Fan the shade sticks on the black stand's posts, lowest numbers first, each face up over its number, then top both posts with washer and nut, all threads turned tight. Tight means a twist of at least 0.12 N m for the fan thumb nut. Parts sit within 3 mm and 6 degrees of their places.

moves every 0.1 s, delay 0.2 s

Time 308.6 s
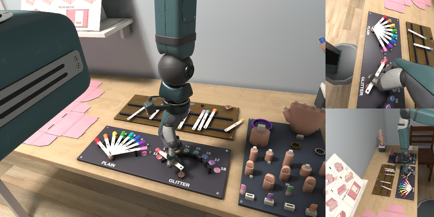C534 R504607350526578444458562566000t543548618i520545619m505540564e505460362

R499501502500499500500
R499502502
R500503501
R500504500
R501504500
R500503500
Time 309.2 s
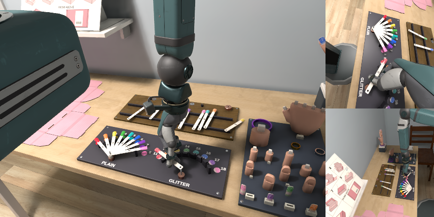C534 R504608351527578444457562566000t543548618i520545619m505540564e504462363

hold
R500502500
hold
hold
hold
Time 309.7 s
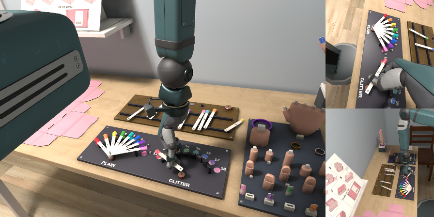C534 R504610351527578444457562566000t543548618i520545619m505540564e505463363

R500502500
R500504500
R500505500500501500500
R500505500
hold
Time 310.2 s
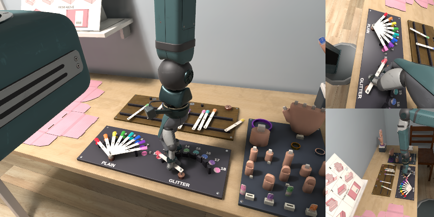C534 R504611351527578444457562566000t543548618i520545619m505540564e505464363

R500501501
hold
hold
Rt501495502
hold
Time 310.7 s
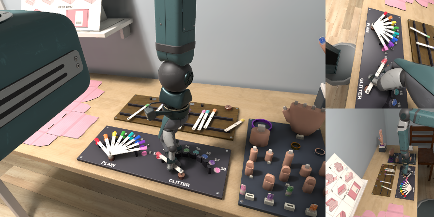C534 R504612351527578444458562566000t543548618i520544619m505539563e505465363

hold
hold
Rt500498500
hold
Rt500500499
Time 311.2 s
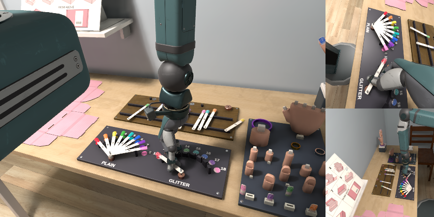C534 R504612351527578444458562566000t545544620i520544619m505539563e505465363

hold
Rt500502500
hold
hold
Rt500501500
